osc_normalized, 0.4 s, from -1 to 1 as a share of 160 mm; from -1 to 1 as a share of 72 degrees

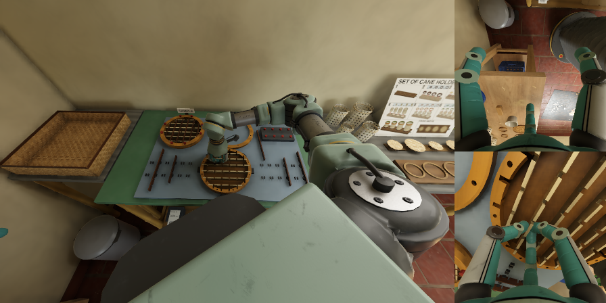R 465 -214 36, 4 -4 -100, -82 57 -5, 1, tips 0 -11 147, 6 4 146, -5 5 145. L 358 402 316, 0 0 -100, 0 -100 0, 142, tips 0 82 147, 71 -41 147, -71 -41 147. Base. Head -30 53. Camera 90 -37 645, 52 -31 -80, -51 -86 0

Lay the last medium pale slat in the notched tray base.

[0.000, 0.000, 0.000, 0.000, 0.000, 0.000, 0.91, 0.000, -0.120, 0.057, 0.112, 0.075, 0.071, -0.113, 0.077, 0.072, 0.000, 0.000, 0.000, 0.000, 0.000, 0.000, -1.00, 0.000, 0.000, 0.000, 0.000, 0.000, 0.000, 0.000, 0.000, 0.000, 0.000, 0.000, 0.000, 0.000, 0.000]
